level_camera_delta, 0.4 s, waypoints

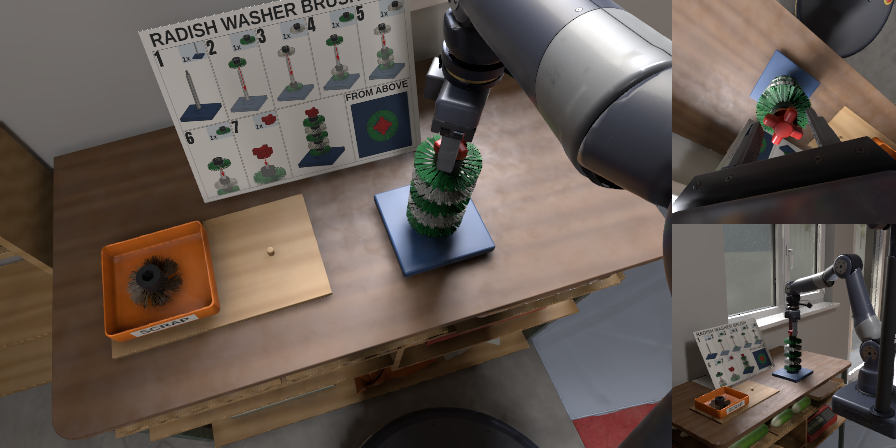R 122 481 369, 0 100 0, -38 0 -92, 63. Base. Camera 718, -6 88 46, 100 6 0

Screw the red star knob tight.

R499500500500402500500 B500500500
